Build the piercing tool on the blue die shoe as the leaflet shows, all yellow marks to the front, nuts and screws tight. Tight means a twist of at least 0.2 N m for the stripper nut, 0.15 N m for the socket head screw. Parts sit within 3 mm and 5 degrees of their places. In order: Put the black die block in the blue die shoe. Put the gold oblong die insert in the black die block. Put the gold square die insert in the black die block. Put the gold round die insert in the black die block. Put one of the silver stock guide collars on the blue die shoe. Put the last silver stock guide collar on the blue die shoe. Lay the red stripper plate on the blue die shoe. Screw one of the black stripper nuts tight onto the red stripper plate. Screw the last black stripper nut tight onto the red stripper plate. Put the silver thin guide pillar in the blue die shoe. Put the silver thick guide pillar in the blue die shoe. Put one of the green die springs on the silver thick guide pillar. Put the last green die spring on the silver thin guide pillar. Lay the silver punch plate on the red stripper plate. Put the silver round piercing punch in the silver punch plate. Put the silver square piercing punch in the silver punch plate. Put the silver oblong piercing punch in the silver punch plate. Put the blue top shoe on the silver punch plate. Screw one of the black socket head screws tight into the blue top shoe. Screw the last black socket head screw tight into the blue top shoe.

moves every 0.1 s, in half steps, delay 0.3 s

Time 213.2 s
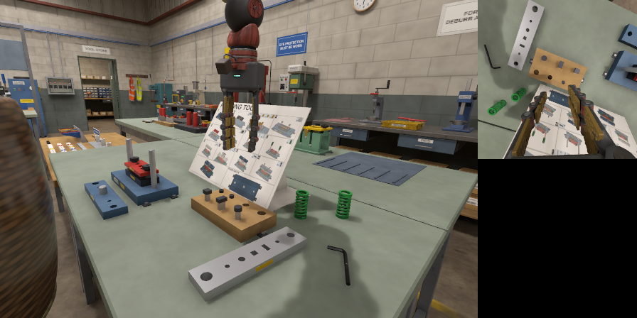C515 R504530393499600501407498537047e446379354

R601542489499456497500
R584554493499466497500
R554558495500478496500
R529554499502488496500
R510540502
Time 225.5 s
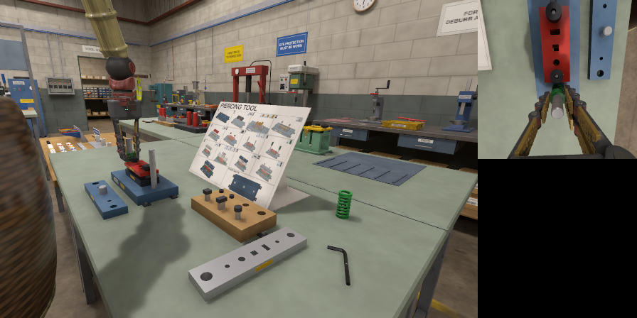C515 R407553450500600500425500434030e400393395

hold
hold
hold
R501486498
R502472496500500500506
R502452496
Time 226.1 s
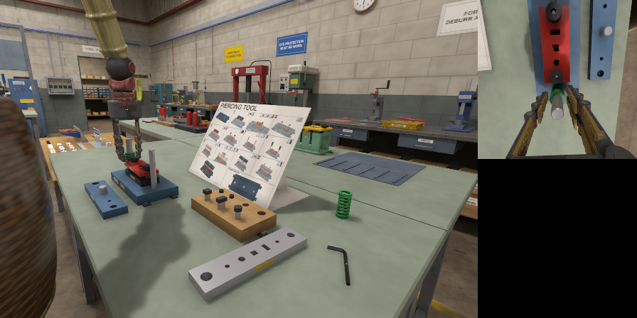C515 R407553450500600500425500434041e400393395

R505436489
R517424470
R533420449
R551434426
R566454408
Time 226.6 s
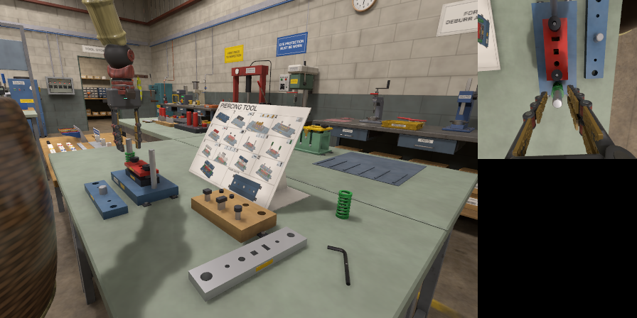C515 R407542448500600500425500434047e399387390

R575472402
R581484402
R584496406
R589502410
R594504412
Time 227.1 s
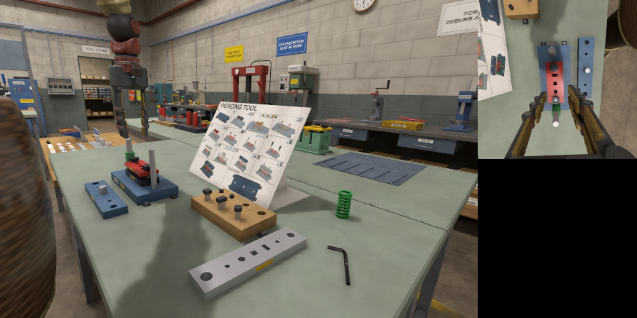C515 R424529427500600501425500434047e405373372

R597506416
R602508420
R604508425
R609508434
R613508440
